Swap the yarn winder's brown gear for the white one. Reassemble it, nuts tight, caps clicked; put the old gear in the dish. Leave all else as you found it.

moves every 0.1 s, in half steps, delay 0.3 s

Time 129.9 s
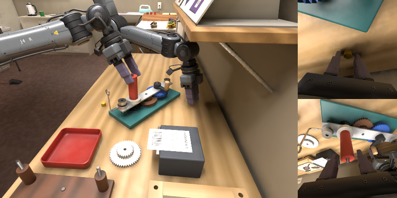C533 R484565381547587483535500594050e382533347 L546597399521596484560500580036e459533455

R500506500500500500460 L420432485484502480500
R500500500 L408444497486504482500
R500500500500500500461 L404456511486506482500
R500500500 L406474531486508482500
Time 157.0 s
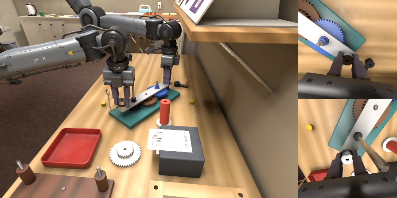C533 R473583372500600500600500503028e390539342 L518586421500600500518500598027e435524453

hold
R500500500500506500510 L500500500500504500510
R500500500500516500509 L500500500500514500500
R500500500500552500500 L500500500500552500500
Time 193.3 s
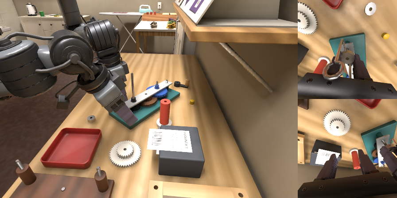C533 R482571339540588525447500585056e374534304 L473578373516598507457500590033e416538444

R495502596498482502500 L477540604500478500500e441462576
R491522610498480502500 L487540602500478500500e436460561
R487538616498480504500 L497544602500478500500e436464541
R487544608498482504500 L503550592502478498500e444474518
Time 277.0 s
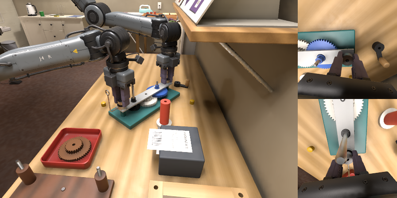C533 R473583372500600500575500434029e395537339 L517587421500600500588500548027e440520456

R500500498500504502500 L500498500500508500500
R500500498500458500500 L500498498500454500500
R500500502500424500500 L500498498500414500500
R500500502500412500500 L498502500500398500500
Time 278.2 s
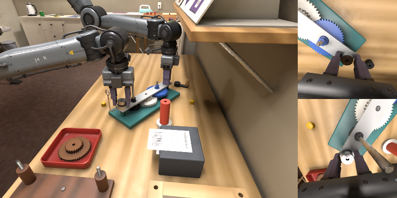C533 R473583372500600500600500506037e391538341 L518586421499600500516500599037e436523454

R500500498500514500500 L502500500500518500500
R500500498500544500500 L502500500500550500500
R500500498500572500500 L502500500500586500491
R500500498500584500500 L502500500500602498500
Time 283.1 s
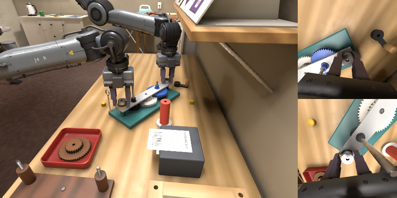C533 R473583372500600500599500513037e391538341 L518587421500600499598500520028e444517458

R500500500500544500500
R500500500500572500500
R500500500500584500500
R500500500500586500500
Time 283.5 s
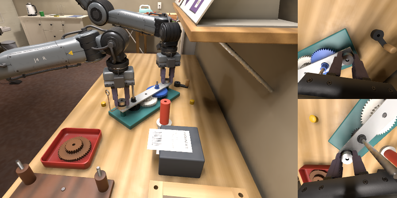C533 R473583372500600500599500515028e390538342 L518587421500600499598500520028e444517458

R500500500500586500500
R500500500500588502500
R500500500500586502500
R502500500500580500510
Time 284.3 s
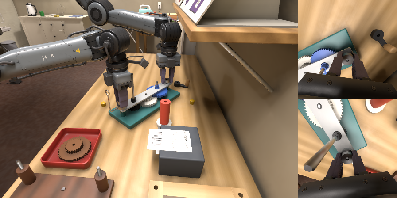C533 R473583372500600500544500410028e398536337 L518587421500600499598500520028e444517458

R500500500500412500500
R500500502500410500500
R500500502500410500500
R500500502500412500500
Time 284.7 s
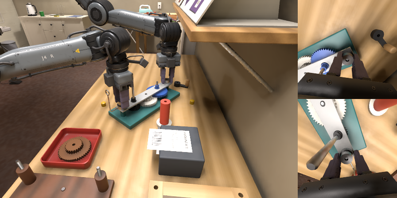C533 R473583371500600500557500418037e397537338 L518587421500600499598500520028e444518458

R500500502500412498500
R500500500500418498483
R500500500500454500500
R502500500500490500500
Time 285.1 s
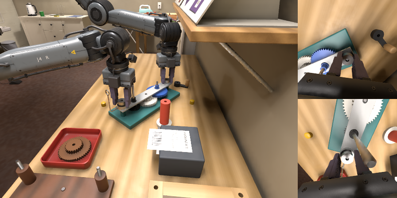C533 R473584372500600500596500473037e393538340 L518587421500600499598500520028e444517458

R500500500500506500500
R500500500500516500500
R500500500500544500500
R500500500500572500500
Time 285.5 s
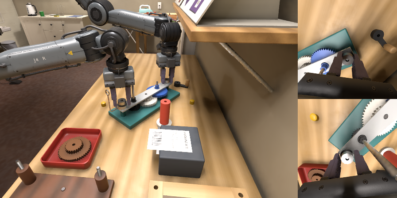C533 R473583372500600500598500519037e390538342 L518587421500600499598500520028e444517458

R500500500500584500500
R500500500500586500500
R500500500500588500500
R500500500500588500500
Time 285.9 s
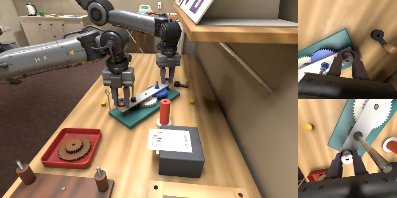C533 R473583372500600500599500486029e392538340 L518587421500600499598500520028e444517458

R502500500500586500500
R502500500500580500500
R502500500500550500500
hold
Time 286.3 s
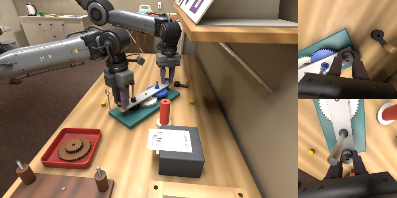C533 R473584372500600500575500434029e396537338 L518587421500600499598500520028e444517458

hold
R502500500500496500510 L500500500502500500510
R502500500500486500508 L500500500502498500509
R502500500502454500500 L500500500500498500500
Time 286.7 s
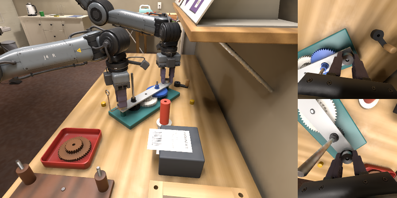C533 R472584372500600500536500407029e399536336 L518587421500600499598500520028e444517458

R500500500502424500500 L500500500500490500500
R498500500500412500500 L500500500500454500500
R500500500500410500500 L500500498500418500500
R500500500500410500500 L500500500500404500500
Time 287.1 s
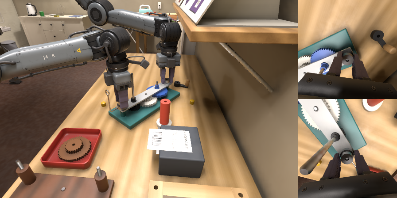C533 R473583372500600500551500414039e398536337 L518587421500600500598500522035e443518458

R500500500500412500500 L500500500500408500477
R500500500500412500500 L498500500500446500500
R500500500500418498483
R500500500500452498500 L500500500500504500500
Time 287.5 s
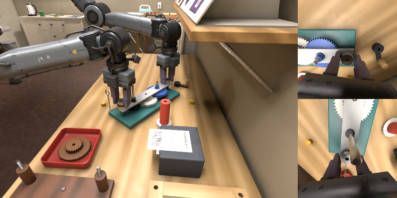C533 R473584372500600500594500465037e393538340 L518586421500600500574500568037e439521456

R500500500500492500500 L500500500500508500500
R500500500500508500500 L500500500500510500500
R500500500500516500500 L500500500500516500500
R498500500500546502500 L500500500500536500500
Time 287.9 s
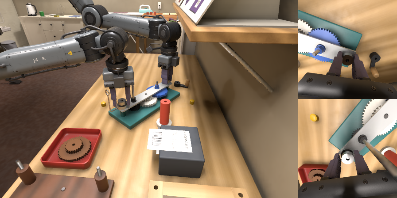C533 R473584372500600500598500519037e390538342 L517587421500600500556500583028e437522455

R498500500500576500500 L502500500500556500500
R500500500500590500500 L500500500500564500500e524484510
R500500500500594500500 L500500502500566500500
R500500500500594500500 L500500500500566500500
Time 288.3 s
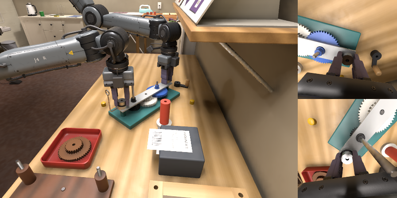C533 R473583372500600500600500501029e391538341 L517587421500600500566500575029e438522455

R500500500500586500500 L500500500500560500512
R500500500500554500500 L500500500500538500500
R500500500500518500491
R500500500500504500500
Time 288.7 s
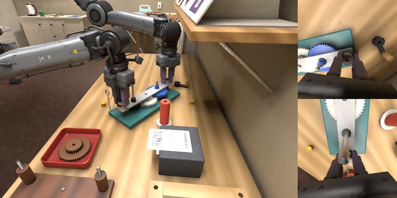C533 R473583372500600500577500436027e395537338 L518587421500600500594500535028e443518457

hold
hold
hold
hold
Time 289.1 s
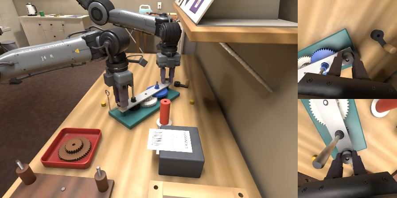C533 R473583372500600500560500420027e397537337 L517587421500600500598500521028e444517458

L500496502
L498482504498496500500
L496470508496490500507
L492480524494480498500
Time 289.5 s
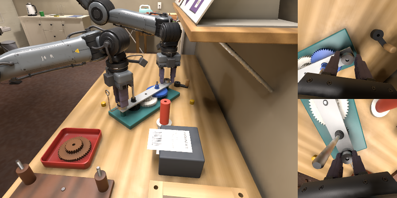C533 R473583372500600500560500420027e397537337 L518586421500600500598500520041e445517458

L488496542490472496500
L484506554488468496500
L484508560490466496500
L485508562490466496500
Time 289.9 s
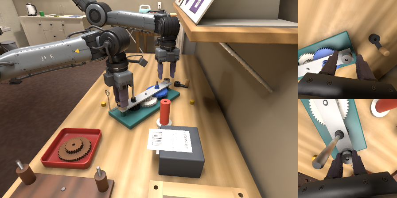C533 R473583372500600500560500420027e397537337 L516582425501600496595500530048e441520457

L485506564490466494500
L487504566490466492500
L485504566490466492500
L485502566490468490500
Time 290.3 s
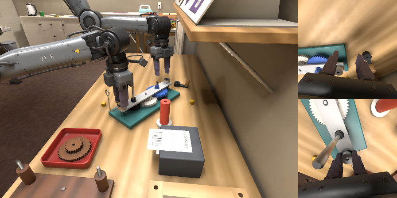C533 R473583372500600500560500420027e397537337 L513583436506599489586500551048e431527460

L485502566490468490500
L485500570492466490500
L485496570492468488500
L485494568492468488500
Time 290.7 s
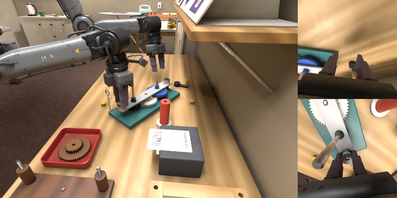C533 R473583372500600500560500420027e397537337 L509584453518597483568500573048e420533463

L485494568492468486500
L485492568494468486500
L483490570494468486500
L483488568496468484500
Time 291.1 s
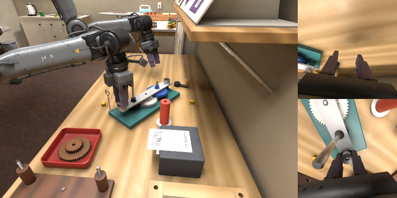C533 R473583372500600500560500420027e397537337 L506583468530594483547501588048e410537466

L481486568496468484500
L483486566496470482500
L483486562498470482500
L480490560500468482500
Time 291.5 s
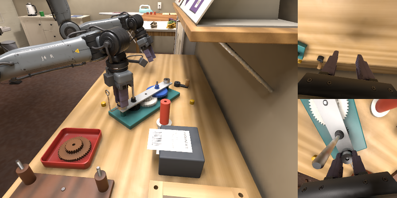C533 R473583372500600500560500420027e397537337 L502581484545589489524500597048e398539471

L482494554500470482500
L484508538500474484500
L488518522502480486500
L492514510502490492500
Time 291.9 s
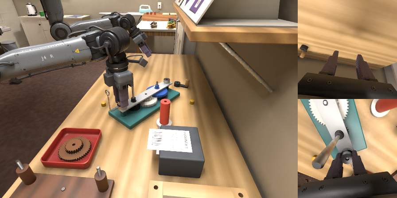C533 R473584372500600500560500420027e397537337 L498578496556583498503500600048e384540474

hold
L500500498
hold
hold
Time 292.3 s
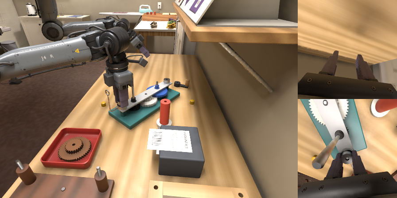C533 R473584372500600500560500420027e397537337 L496580502564577507489500599048e374539476

hold
R500500498500500500510
R500500498500498500500
R500500500500496500500
R500500500500488500500
R500500500500454500500
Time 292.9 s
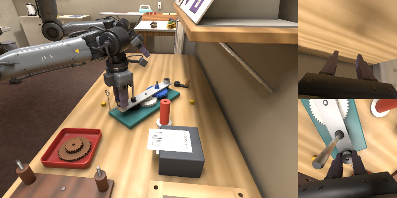C533 R473584372500600500560500420027e397537337 L495580502564577507489500599048e374539476

R500500500500418500500
R500500500500404500500
R500500500500408500477
R500500500500446500500
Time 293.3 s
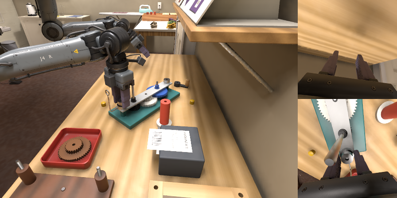C533 R473584372500600500573500431037e396537338 L495580502564577507489500599048e374539476

hold
R500500500500504500500
R500500500500508500500
R500500500500508500500
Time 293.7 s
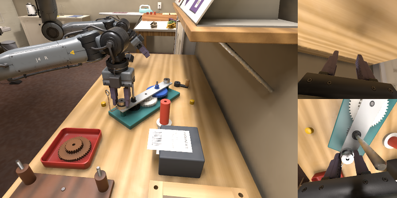C533 R473584372500600500599500486028e392538340 L495580502564577507489500599048e374539476

R500500500500514500500
R500500500500534500500
R500500500500556500500
R500500500500568500500
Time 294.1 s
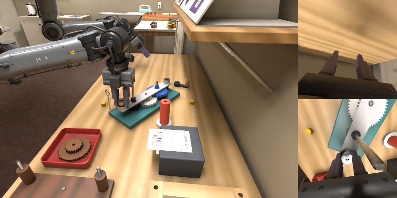C533 R473584372500600500599500483027e392538340 L495580502564577507489500599048e374539476

R500500498500570500500
R500500498500568500500
R500500500500562500511
R502500500500538500500
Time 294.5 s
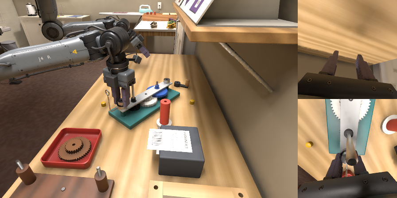C533 R473584372500600500587500452029e394538339 L495580502564577507489500599048e374539476

R502500500500514500500
hold
R500496500
R498480500500492500500
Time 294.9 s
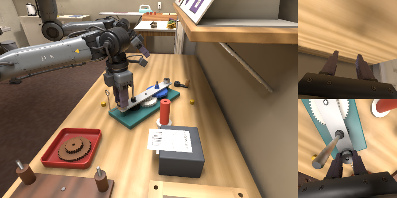C533 R473584372500600500560500420035e397537337 L495580502564577507489500599048e374539476

R502466496500480500510
R516468490502460498500
R530476486506442496500
R538484488506434496500
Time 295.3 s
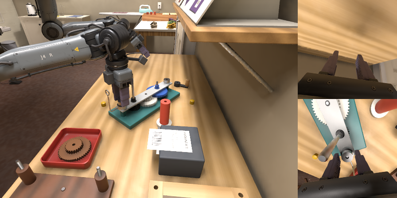C533 R473582372500600500561500421041e398537336 L495580502564577507489500599048e374539476

R546486490504432496500
R548488494504432498500
R548488498502432500500
R544490506498432500500
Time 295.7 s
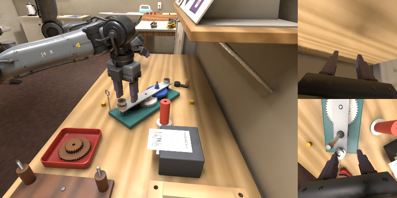C533 R479576369502600504590500457051e398537338 L495580502564577507489500599048e374539476

R542490512496432498500
R538490516496432498500
R536490522494434498500
R534492528492434494500
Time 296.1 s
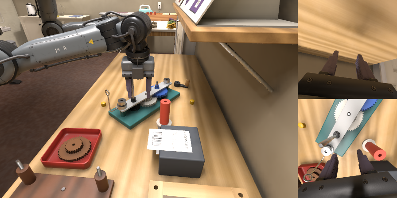C533 R490573369499600505600500508051e405535346 L495580502564577507489500599048e374539476

R532492534490434492500
R526492540488434490500
R526492544490436488500
R520494548490436486500
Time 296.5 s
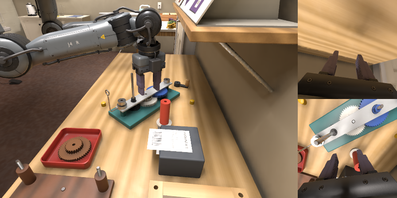C533 R498571375501600499582500557051e412532350 L495580502564577507489500599048e374539476

R518492552490436482500
R516494556492436480500
R512496558496438478500
R508496560498438476500
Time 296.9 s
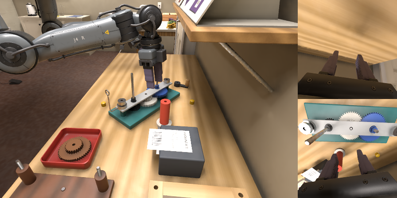C533 R502570383511599494550500587051e415530352 L495580502564577507489500599048e374539476

R506498560500438474500
R504500560504438474500
R500504554508440476500
R500508540508448480500
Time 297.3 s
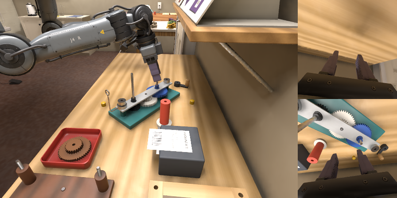C533 R506569398532595501497500600051e412531352 L495580502564577507489500599048e374539476

R500508524506460484500
R500506510504480492500
R498502502502494498500
R500500500
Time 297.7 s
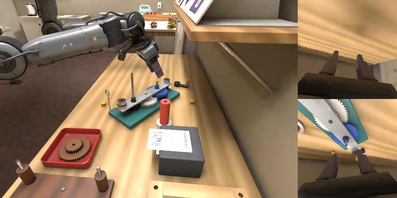C533 R506570408542589519459500591051e405534353 L495580502564577507489500599048e374539476

hold
B500500499
B501502492
B502506480
B503510466
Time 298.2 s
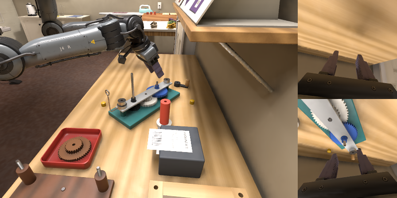C533 R506570409544587525450500587051e403535354 L495580502564577507489500599048e374539476

B504513452
B506516442
B507519435
B507520431
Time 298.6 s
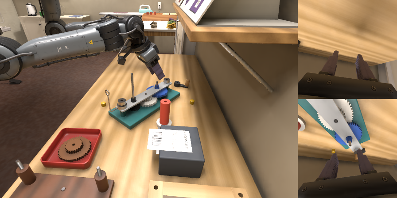C533 R507570404545587522456500590051e401535354 L502580497564577504494500600048e379539478

B507520429
B507520431
L500500500 B506519436
B505516444
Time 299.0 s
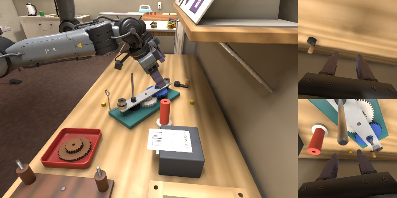C533 R507570385548587513474500597051e394535357 L521580477564577491514500599048e396539482

B504512454
B503509467
B502505481
hold
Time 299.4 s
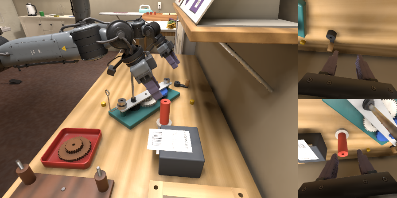C533 R504570368550587504492500600051e387535362 L534580457561577480531500595048e415539484

hold
hold
hold
hold
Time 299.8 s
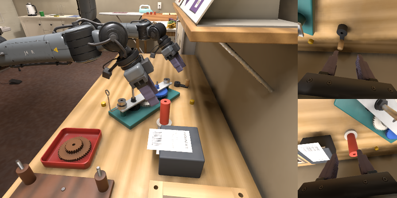C533 R502570360550587500501500600051e385535363 L539580445559577475540500592048e421539483

R524500504500506498500 L492520486
R546500508500510496500 L486540472500498500500
R550508518500502498500 L486556472
R542516528500494502500 L488560480
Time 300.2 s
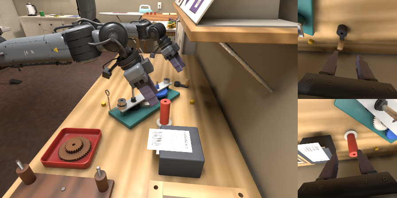C533 R502570360550587500500500600051e385535363 L539580446559577475540500592048e421539483

R524512522500494504500 L494540490
R508504506 L498512496
hold
R500500500
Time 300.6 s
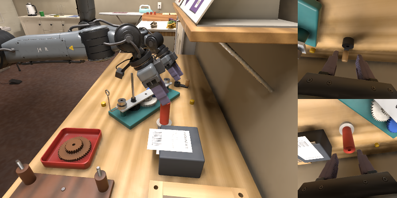C533 R512572364551586499502500600051e394531362 L536592440559577475539500592048e419538483

hold
hold
hold
hold
R500498502
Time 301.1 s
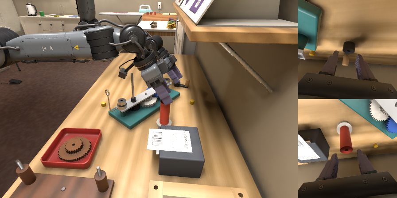C533 R513573365550587499501500600051e395531362 L536593440559577475539500592048e419538483

hold
R500500500
hold
R500508500 L500512500
R500522500 L502536500
R500536498 L500538500500500500460
R500542498 L500518500500500500460
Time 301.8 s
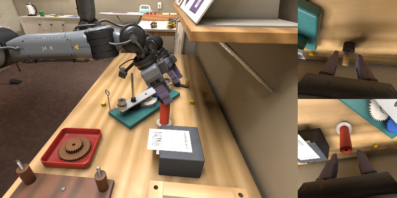C533 R513572365550587499501500600051e395531362 L536593440559577475539500592048e419538483

R500542500 L500504500500500500460
R500538500
R500526500 L500500500500500500460
R500512500
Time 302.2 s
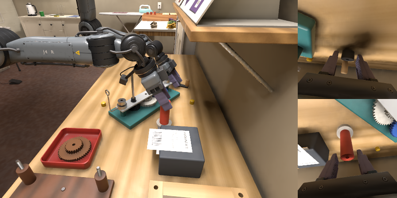C533 R513579364550587499501500600051e395530361 L536599440559577475539500592048e420539483

hold
hold
R500500502500500500460
R500500502500500500460
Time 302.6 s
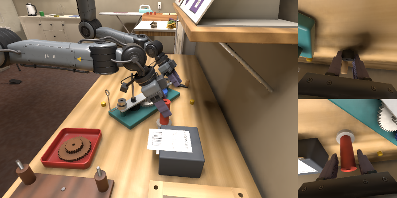C533 R513585364550587499501500600051e395530361 L536599440559577475539500592031e420539483

R500500500500500500460
hold
hold
R500500500500500500461
hold
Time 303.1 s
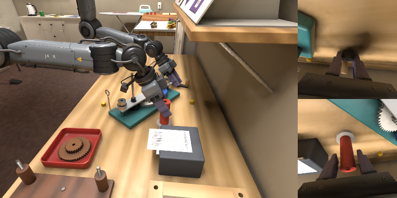C533 R513585365550587499501500600047e395530361 L536599440559577475539500592031e420539483

hold
L500488498500502500500
L500468496500504500500
L498446482500510498500
L494424462498516498500
